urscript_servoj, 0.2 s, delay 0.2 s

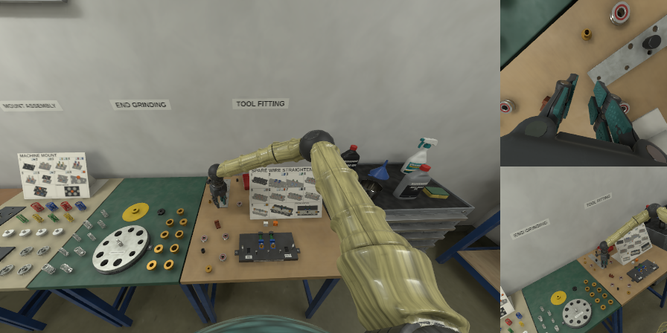R joints 96 23 58 85 -84 -57 38, 833 -55 957, 7 3 -100, 37 -93 0, 31. Torso joints 832. Base. Head -17 36. Camera 134 -26 1697, 78 -24 -58, -29 -96 0
servoj([1.6813, 0.4089, 1.0085, 1.4850, -1.4578, -1.0031, 0.6565])
rq_move(185)
set_torso([0.832])
set_base([0.000, 0.000, 0.0000])
set_head([-0.2988, 0.6205])

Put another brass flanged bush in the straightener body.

servoj([1.6115, 0.2610, 1.0613, 1.1930, -1.3399, -1.1126, 0.3677])
set_base([0.000, 0.000, 0.0001])
set_head([-0.2963, 0.6205])
